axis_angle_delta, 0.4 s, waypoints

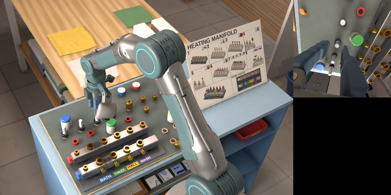R 586 101 98, -1 0 -100, -100 2 1, 36. Base. Camera -330 502 1172, 59 -40 -70, -52 -85 5

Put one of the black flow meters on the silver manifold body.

position: 0.3 -0.1 -7.1; rotation: 0.66 0.14 0.74 0.7
base: 0.0 0.0 0.0
